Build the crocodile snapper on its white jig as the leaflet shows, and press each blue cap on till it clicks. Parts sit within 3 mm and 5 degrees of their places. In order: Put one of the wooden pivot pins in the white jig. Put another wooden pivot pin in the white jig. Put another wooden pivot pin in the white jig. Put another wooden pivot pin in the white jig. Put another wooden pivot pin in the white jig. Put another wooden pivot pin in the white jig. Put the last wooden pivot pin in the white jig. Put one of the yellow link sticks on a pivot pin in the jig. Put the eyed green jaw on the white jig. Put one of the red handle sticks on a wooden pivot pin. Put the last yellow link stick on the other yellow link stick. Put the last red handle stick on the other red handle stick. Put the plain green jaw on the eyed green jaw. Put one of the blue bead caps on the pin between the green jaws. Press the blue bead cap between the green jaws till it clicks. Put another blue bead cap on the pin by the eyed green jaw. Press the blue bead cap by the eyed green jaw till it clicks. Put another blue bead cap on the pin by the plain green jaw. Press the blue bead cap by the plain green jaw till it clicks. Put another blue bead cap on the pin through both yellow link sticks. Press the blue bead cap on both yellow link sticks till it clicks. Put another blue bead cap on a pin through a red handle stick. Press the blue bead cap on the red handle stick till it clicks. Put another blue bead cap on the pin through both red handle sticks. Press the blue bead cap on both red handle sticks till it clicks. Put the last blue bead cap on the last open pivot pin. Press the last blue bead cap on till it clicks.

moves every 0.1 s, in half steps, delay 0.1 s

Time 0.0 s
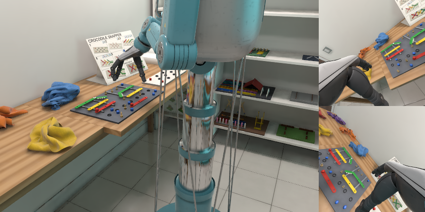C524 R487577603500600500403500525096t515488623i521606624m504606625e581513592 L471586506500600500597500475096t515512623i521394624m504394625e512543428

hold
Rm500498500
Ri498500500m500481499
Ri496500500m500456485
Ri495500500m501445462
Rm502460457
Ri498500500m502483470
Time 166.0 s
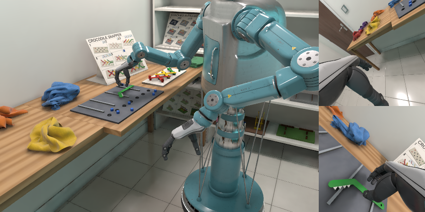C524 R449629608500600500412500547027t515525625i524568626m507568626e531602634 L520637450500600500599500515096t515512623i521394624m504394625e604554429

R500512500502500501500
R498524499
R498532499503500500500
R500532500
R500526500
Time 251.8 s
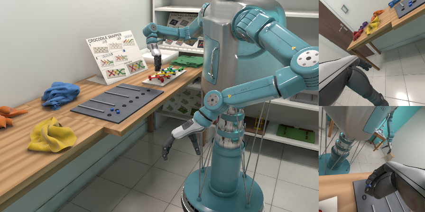C524 R498610628499600500523500403007t515535624i524556626m507558625e550572684 L520637449500600500599500515096t515512623i521394624m504394625e604554429

R541502608e577472526
R541508608e572496509
R543516606
R541530602
R535546593
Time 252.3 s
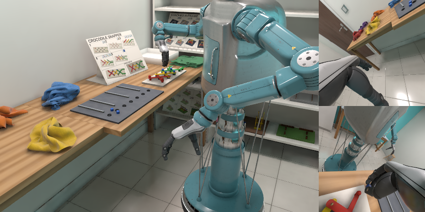C524 R508613655499600499523500403007t515535624i524556626m507558625e568570686 L520637449500600500599500515096t515512623i521394624m504394625e604554429

R529556575
R520562552
R512558530
R507546513
R503530505
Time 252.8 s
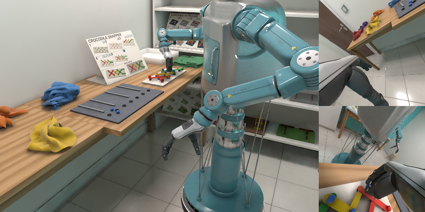C524 R513626667500600500523500403007t515535624i524556626m507558625e573573685 L520637449500600500599500515096t515512623i521394624m504394625e604554429

R500514500
hold
hold
hold
R501502498
R503504500
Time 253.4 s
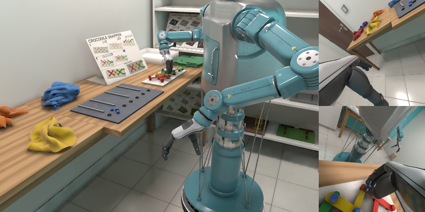C524 R513629668500600500523500403007t515535624i524556626m507558625e573574684 L520637449500600500599500515096t515512623i521394624m504394625e604554429

R503504500t503509498
hold
hold
hold
R500506500498500499500
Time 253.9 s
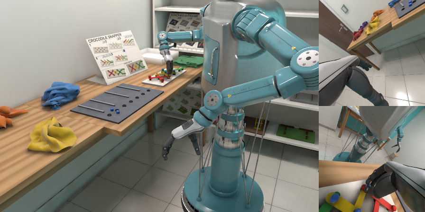C524 R513630667500600500523500403006t516535625i524556626m507558625e573574684 L520637449500600500599500515096t515512623i521394624m504394625e604554429

R498512499
R498512499
R500508500
hold
R500502500
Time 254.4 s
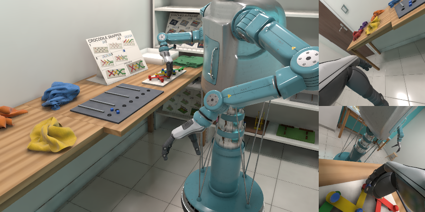C524 R513632667501600500523499403006t516535625i524556626m507558625e572575684 L520637449500600500599500515096t515512623i521394624m504394625e604554429

hold
hold
Rt501508497m499498499
Rt500506498i499496499m500498500
Rt500502500i500499500m500499500
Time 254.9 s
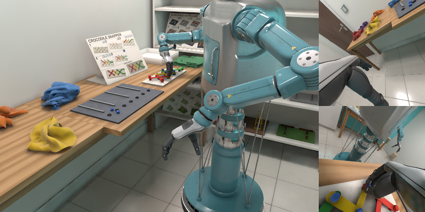C524 R513632667500600500523499403007t516535624i524556626m506558625e572575684 L520637449500600500599500515096t515512623i521394624m504394625e604554429

Rt500499500i500501500m501500500
Rt501499500m500501499
Rt501498500i500502500m500502500
Rt501498500i500503500m500503500
Rt500497500i500503500m500503500
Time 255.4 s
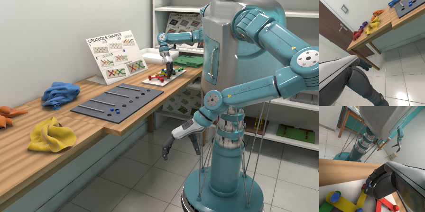C524 R513632667501600500523499403011t516533625i525558626m507560625e572575684 L520637449500600500599500515096t515512623i521394624m504394625e604554429

Rt499499500i500504500
Ri499502499m500499500
Rm500499500
hold
R499494502501502498500
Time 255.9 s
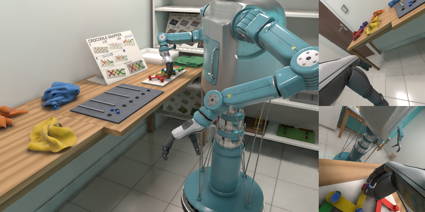C524 R513632667501600500523499403015t516531625i524562625m507561625e572575684 L520637449500600500599500515096t515512623i521394624m504394625e604554429

R499488502
R499490502
R500496500
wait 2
Rt499507499i500496500m500496500
hold
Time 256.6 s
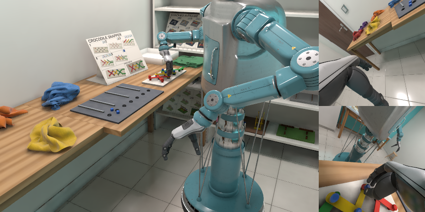C524 R513630668501600500522500403015t516532625i524562625m507561625e572574684 L520637449500600500599500515096t515512623i521394624m504394625e604554429

Ri500496500m500496500
Rt500504500i500496500m500496500
Rt500498500i500496500m500501500
Rt500498500i500495500
Ri500495500
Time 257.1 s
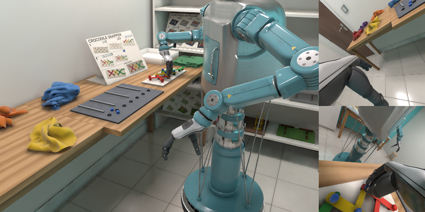C524 R513630668501600500522500403005t515537624i524555625m507558625e572574684 L520637449500600500599500515096t515512623i521394624m504394625e604554429

Rt501505499i499498499m499498499
Rt501508498i499499499m499496499
hold
R500504500i500499499
R500512500499500502500t500504499i500498499m500497499
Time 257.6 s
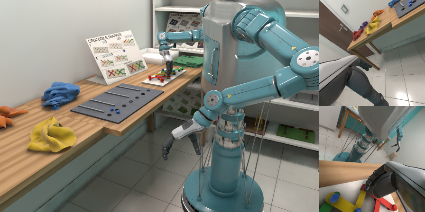C524 R513630668501600500522500403001t515539624i523553625m506557625e572574684 L520637449500600500599500515096t515512623i521394624m504394625e604554429

R500520500
R502526501t500503499
R502528501
Rt500504499
hold
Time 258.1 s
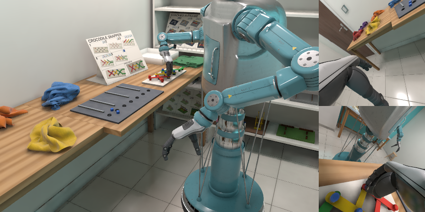C524 R513631667500600500522500403001t515539623i524553624m506557625e572575684 L521637449500600500599500515096t515512623i521394624m504394625e604554429

R502526501500500500500
hold
hold
R500510500t501504499i500499500m500498499
R500498500t500501500i499500500m500499500
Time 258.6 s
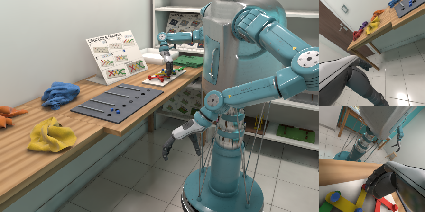C524 R513631668500600500523500403001t515538624i524553624m506557625e572575684 L520637449500600500599500515096t515512623i521394624m504394625e604554429

R500496500t500499500i500501500m500501500
Rt500498500i500501500m500501500
R500506500t500498500i500502500m500502500
R500512500t500497500i500503500m500503500
R500510500t500497500i500503500m500503500
